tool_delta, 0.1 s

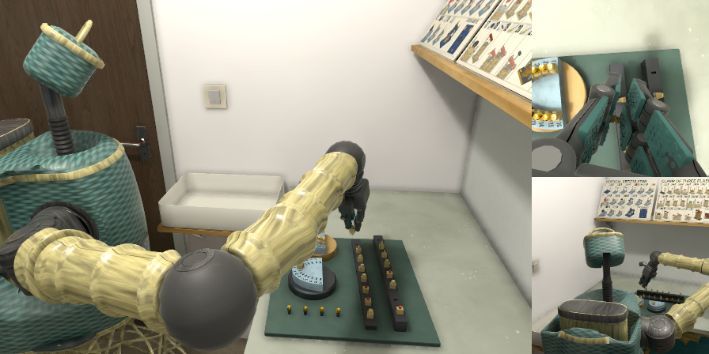R 213 514 876, 23 88 41, 88 -1 -47, 12. Base. Camera 646, -1 40 91, 100 4 0

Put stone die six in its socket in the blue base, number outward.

R460474479490499521488 B500500500
